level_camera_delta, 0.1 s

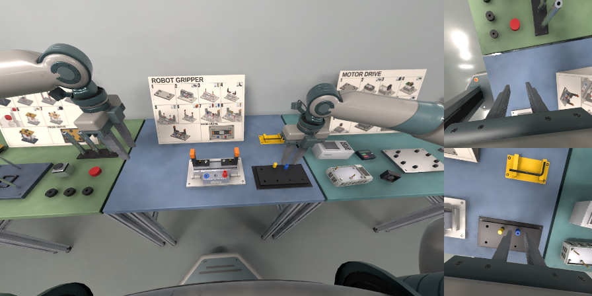R 264 462 354, 0 100 0, 100 0 6, 33. L -315 371 330, 0 100 0, -3 0 100, 43. Base. Camera 529, 0 74 67, 100 0 0

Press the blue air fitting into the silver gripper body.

R500500500500500500500 L500500500 B500500500
